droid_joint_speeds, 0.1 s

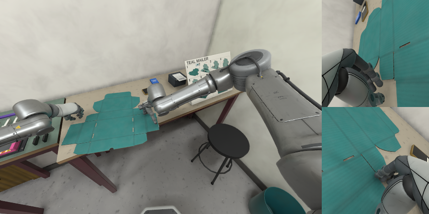R joints 92 33 -105 105 56 -50 80, 617 45 887, -16 -8 -98, 87 47 -18, 104, tips 9 -10 133, 25 112 135, 7 112 135, -11 113 131. L joints 22 84 -41 115 47 -35 1, 615 473 910, 33 33 -88, -71 70 0, 11, tips 16 -37 134, 25 -65 136, 7 -63 135, -11 -64 131. Torso joints 718. Base. Camera 138 -2 1422, 73 -3 -69, -5 -100 0

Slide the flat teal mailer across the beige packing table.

[-0.02, -0.02, 0.00, -0.02, -0.01, 0.00, 0.00, 0.02, 0.000, 0.000, 0.000, 0.000, 0.000, 0.000, 0.000, 0.000, 0.000, 0.000, 0.000, 0.000, -0.01, -0.01, 0.00, -0.01, 0.00, 0.00, 0.00, 0.90, 0.000, 0.000, 0.000, -0.005, 0.010, -0.010, 0.000, 0.000, 0.000, 0.000, 0.000, 0.000, 0.003, 0.000, 0.000, 0.00]
